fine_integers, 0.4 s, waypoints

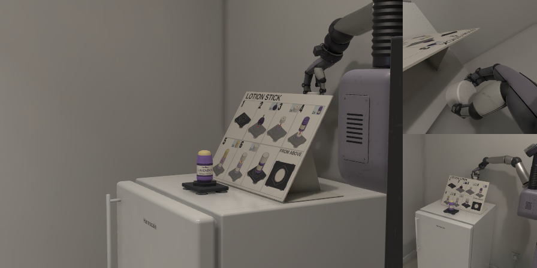R 625 -288 260, 0 -2 -100, 100 3 0, 39, tips 13 12 105, 21 63 105, 5 64 105, -8 34 50. Base. Camera -764 811 320, 88 -46 -10, -47 -88 0
62531,-28838,26028,21811,22378,-274,3910,1290,1183,10459,2050,6337,10543,505,6369,10546,-818,3379,5022,0,0,0

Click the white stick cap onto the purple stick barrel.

64410,-16357,30765,19668,23686,-928,2429,1386,3040,10140,1926,5314,10349,498,5343,10308,-818,3379,4822,0,-2,0
